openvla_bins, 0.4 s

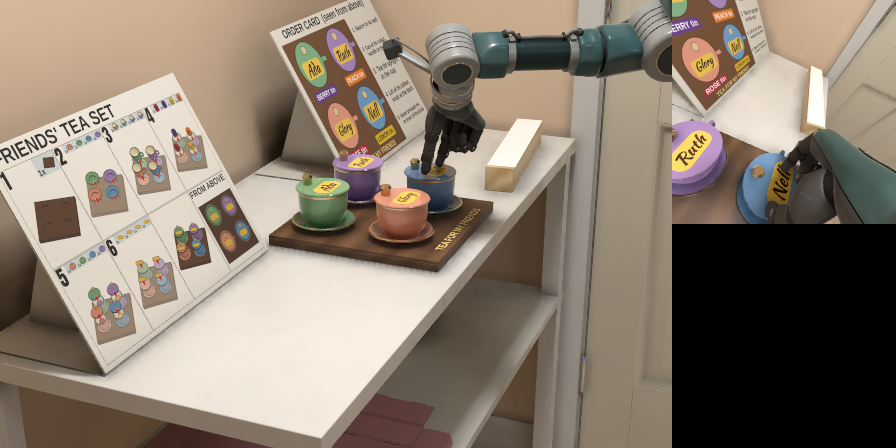R 155 -99 1765, -25 89 39, 47 -24 85, 24, tips 15 20 125, 15 73 125, 7 44 74, -10 40 66, -21 39 59. Base. Camera 1433, -2 -93 -36

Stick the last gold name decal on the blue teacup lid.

129 122 126 127 128 128 60 128 130 128 128 127 128 128 128 128 128 128 128 128 128 128 128 128 128
